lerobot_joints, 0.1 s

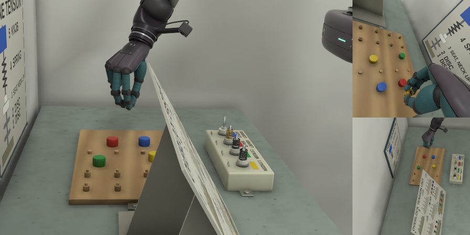R joints 25 61 4 88 -120 -39 51, 567 -80 90, 1 0 -100, 57 82 0, 6, tips 15 36 124, 24 57 126, 6 57 125, -10 42 57, -22 42 51. Torso joints 842. Base. Camera 511 1062 423, -4 -95 -30, -100 3 5
{"j1.pos": 24.5, "j2.pos": 60.6, "j3.pos": 3.6, "j4.pos": 88.3, "j5.pos": -120.1, "j6.pos": -39.0, "j7.pos": 51.1, "grip.pos": 7, "thumb_x.pos": 14.8, "thumb_y.pos": 36.0, "thumb_z.pos": 124.1, "index_x.pos": 24.1, "index_y.pos": 57.4, "index_z.pos": 125.6, "middle_x.pos": 6.2, "middle_y.pos": 57.1, "middle_z.pos": 125.0, "ring_x.pos": -9.7, "ring_y.pos": 41.5, "ring_z.pos": 56.7, "little_x.pos": -21.7, "little_y.pos": 41.7, "little_z.pos": 51.5, "t1.pos": 841.9, "forward.pos": 0.0, "left.pos": 0.0, "turn_left.pos": 0.0}

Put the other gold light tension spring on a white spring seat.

{"j1.pos": 29.7, "j2.pos": 55.2, "j3.pos": 6.6, "j4.pos": 101.1, "j5.pos": -116.6, "j6.pos": -35.3, "j7.pos": 41.8, "grip.pos": 0, "thumb_x.pos": 15.9, "thumb_y.pos": 45.9, "thumb_z.pos": 121.1, "index_x.pos": 22.9, "index_y.pos": 51.5, "index_z.pos": 123.7, "middle_x.pos": 6.0, "middle_y.pos": 52.6, "middle_z.pos": 123.1, "ring_x.pos": -10.5, "ring_y.pos": 42.2, "ring_z.pos": 56.3, "little_x.pos": -21.6, "little_y.pos": 42.1, "little_z.pos": 51.1, "t1.pos": 841.8, "forward.pos": 0.0, "left.pos": -0.1, "turn_left.pos": 0.0}
